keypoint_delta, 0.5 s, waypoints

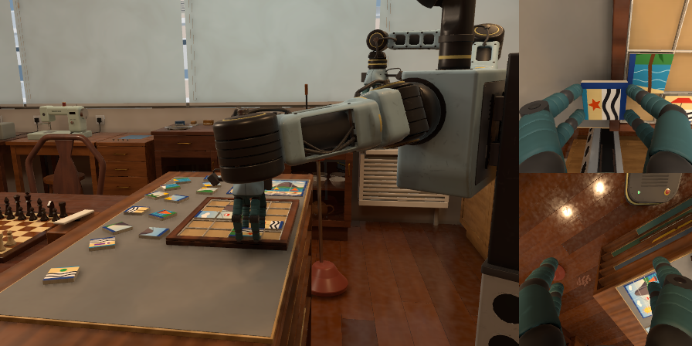R 379 132 1460, 0 100 0, -64 0 -77, 112, tips 19 -66 131, 19 66 131, -19 66 131, -19 -66 131. L -25 337 918, 1 100 -2, 17 2 99, 50, tips 19 32 131, 19 -35 131, -19 -34 131, -19 32 131. Base. Camera 397, 0 22 97, 100 2 0

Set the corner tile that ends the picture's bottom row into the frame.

R501500501499501499499501499 L538500669536499460462501544t500488497i500520496m500520495r500480495 B500500500
